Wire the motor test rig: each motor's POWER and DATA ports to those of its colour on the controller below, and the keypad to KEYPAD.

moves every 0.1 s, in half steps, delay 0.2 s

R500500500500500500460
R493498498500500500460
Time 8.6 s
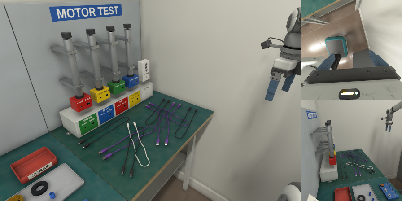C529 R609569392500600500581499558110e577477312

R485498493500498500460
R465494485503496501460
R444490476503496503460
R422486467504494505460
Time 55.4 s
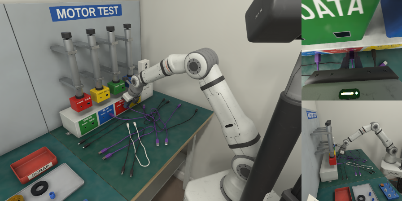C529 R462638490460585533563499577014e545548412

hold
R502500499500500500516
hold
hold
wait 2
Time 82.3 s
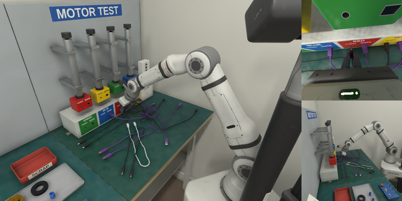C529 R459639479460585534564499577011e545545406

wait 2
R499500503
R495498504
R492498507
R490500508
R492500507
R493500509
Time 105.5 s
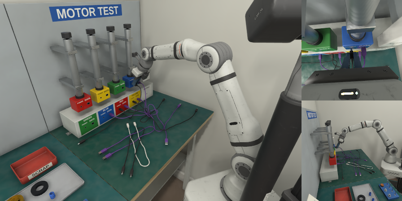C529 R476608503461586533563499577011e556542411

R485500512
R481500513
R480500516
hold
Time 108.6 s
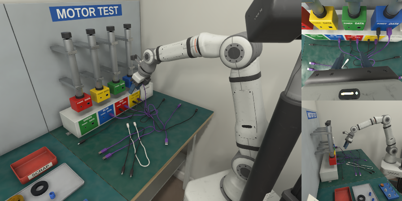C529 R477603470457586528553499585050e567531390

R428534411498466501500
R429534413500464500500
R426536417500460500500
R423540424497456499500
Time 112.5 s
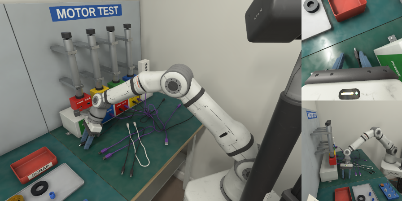C529 R420647416458587473446499584043e522558398

hold
hold
hold
R503500501
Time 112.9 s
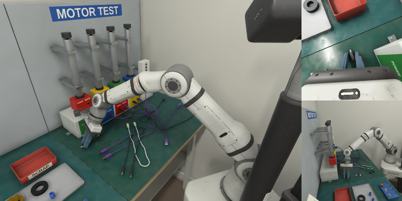C529 R420648416458587473446499584021e522558398

R503500503500500500479
hold
hold
hold
hold
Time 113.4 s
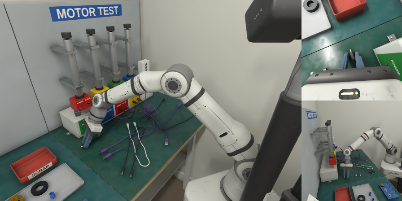C529 R421648416458587473446499584021e523558398

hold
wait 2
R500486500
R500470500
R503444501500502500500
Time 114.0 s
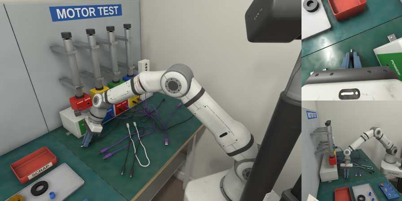C529 R421648416458587473446499584011e523558398

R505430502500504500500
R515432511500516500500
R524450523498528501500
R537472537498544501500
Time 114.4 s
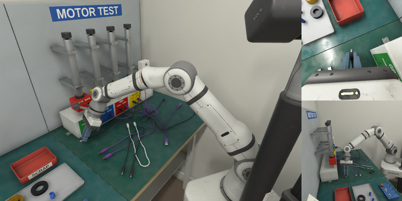C529 R421638417457587474447499585011e526555396

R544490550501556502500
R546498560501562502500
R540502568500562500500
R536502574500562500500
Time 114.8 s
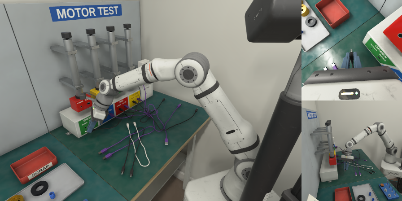C529 R428631424450586487474500597011e535546394

R533502577501562502500
R533500577501564502500
R532502574503562501500
R526506565503556501500
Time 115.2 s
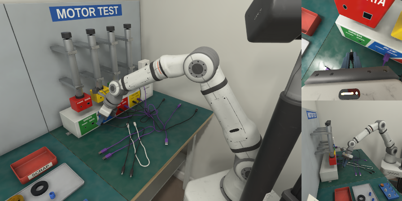C529 R436631439449585510519500598011e541543394

R520512554501548502500
R508524540500534500500
R498532524500520500500
R494532513
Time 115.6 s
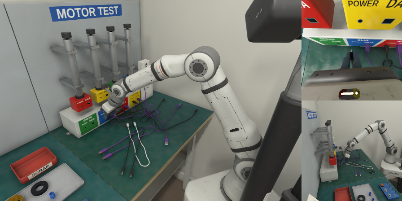C529 R442632453456585530556500583011e541543395

R494522507
R497510503
hold
hold
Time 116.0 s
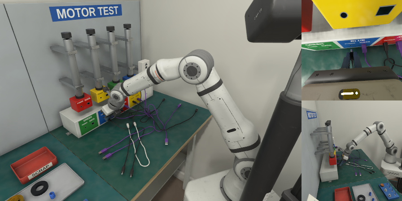C529 R441638457459585534563500577011e537546397

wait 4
R498498501
R494496502499500496500
R491496505496500495500
R491498505
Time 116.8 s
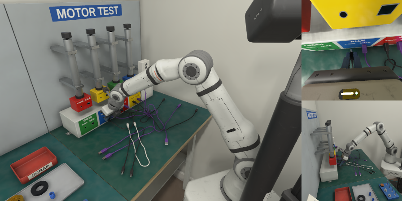C529 R441639457459585534563500577011e537546397

R492500507
R491500505
R490500508
R490498508
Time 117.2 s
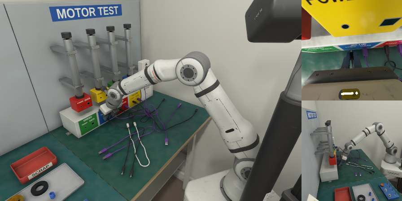C529 R439638458461586532563500577011e535548398

R490496508
R489496511
R487496511
R487496511
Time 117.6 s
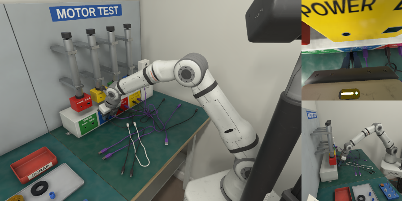C529 R438639459462587532563500577011e534549399

R487496511
hold
hold
R489498511507500506500
R487498511509500512500
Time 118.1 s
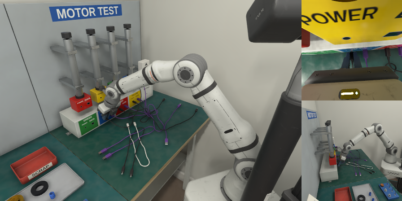C529 R437638459463587531563500577011e533550400

R487498511509500514500
hold
hold
hold
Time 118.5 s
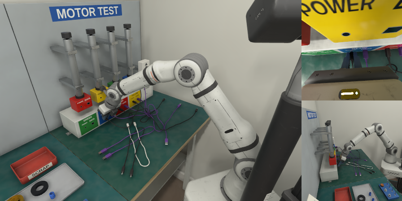C529 R437639460459585533563500578011e534549399

R489496511499500496500
R489496511491500488500
R490496508492500490500
hold
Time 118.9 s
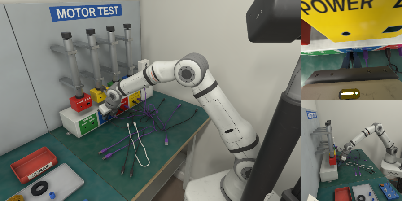C529 R437639460460586533563500578011e533550400

hold
R497498503
R502498499
hold
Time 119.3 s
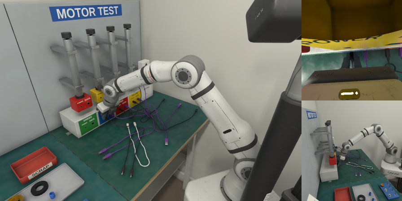C529 R437638460466589529563500578011e532552401

hold
R502498499500500500519
hold
hold
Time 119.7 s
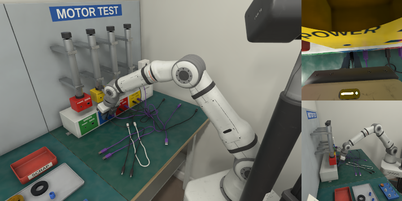C529 R437638460464589529563500578011e532551400

hold
hold
hold
R501498497
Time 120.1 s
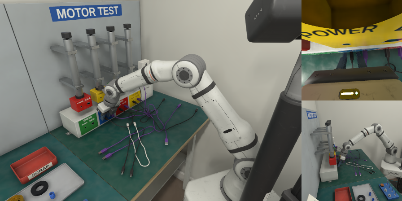C529 R437638460464589529563500578030e532551400

R505492496
R510482492500502500500
R523468483500504500500
R538458475500508500500
R555452471501518502500
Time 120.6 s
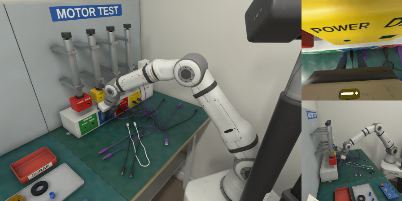C529 R438637459464589530564500577030e534549399

R569454474503530501500
R581464489503540501500
R590478507503548501500
R595494520503550501500
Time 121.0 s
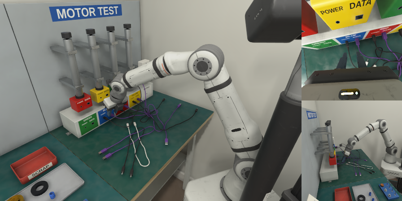C529 R449628454467588535573500569030e543541393

R592508523503546501500
R582526519503536501500
R566544512503524501500
R540552504502514499500
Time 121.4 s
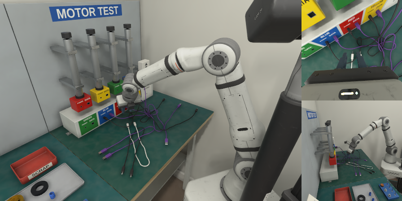C529 R470626457481587546593500537030e553535389

R520552501
R506542500
R504526499
R500512500
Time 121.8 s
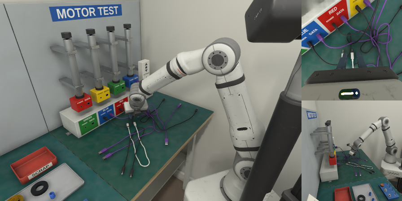C529 R477635458485586549596500529030e553535390

hold
hold
hold
hold
hold
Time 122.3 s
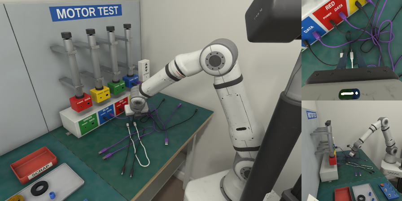C529 R478639458485586549596500529030e552536390

hold
R500508500497502499490
R500520500493504498500
R499532503493504498500
R499536503496504500500
R500530500497502499500
R499520498
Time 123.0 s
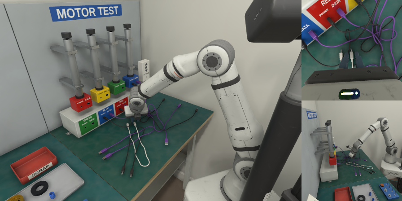C529 R478643458487588546596500527020e550537392

R500510500
R500504500
hold
R500500500500500500480
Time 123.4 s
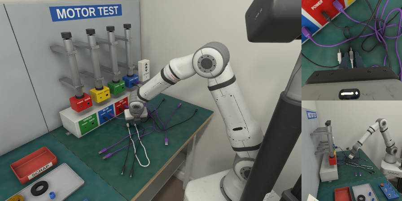C529 R477648458488588545597500526020e547539394

hold
hold
hold
hold
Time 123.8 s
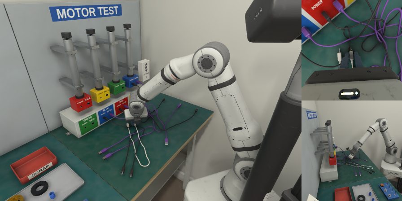C529 R477648458488588545597500526016e547539394

hold
R500486500
R500468500
R500440500
R503418501
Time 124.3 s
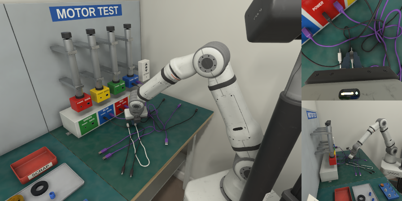C529 R477646458488588545596500526011e548539393

R509406507
R518406519500498500500
R532414539500496500500
R544422556500494500500
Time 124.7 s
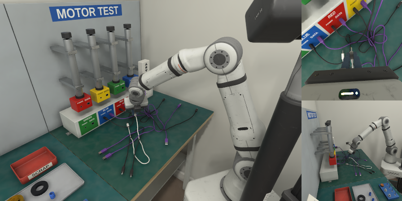C529 R479629459488588545596500526011e555535390

R550434571502490499500
R550444582503486501500
R546460594503484501500
R541472604503482501500
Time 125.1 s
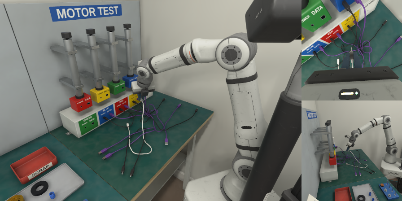C529 R488613472485588544595500532011e563531389

R536482608502480499500
R534486609504478499500
R536496606504472500500
R534510603505464502500
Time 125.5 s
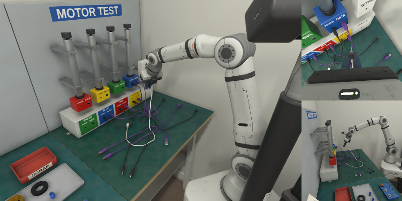C529 R496608493478588543589500545011e566533397

R534526596506456504500
R530538587506454504500
R520546565503464503500
R504552545503478501500
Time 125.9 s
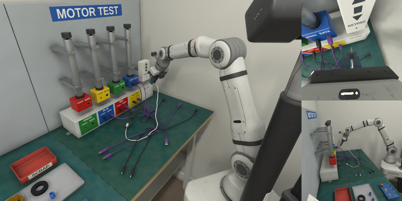C529 R503611514466586538574500567011e566538410

R492554524502490499500
R487556516
R485556512
R483558513
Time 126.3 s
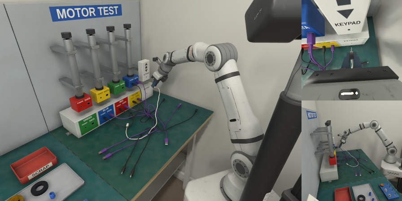C529 R504622523460585533564499577011e565545422

R485556512
R487550511
R490536508
R493524505
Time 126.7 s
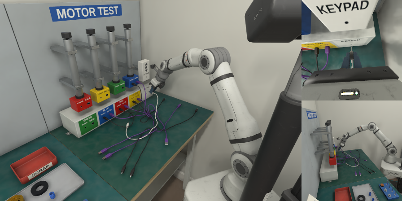C529 R501633526460586533564499577011e562550427

R496510501
R498502501
hold
hold
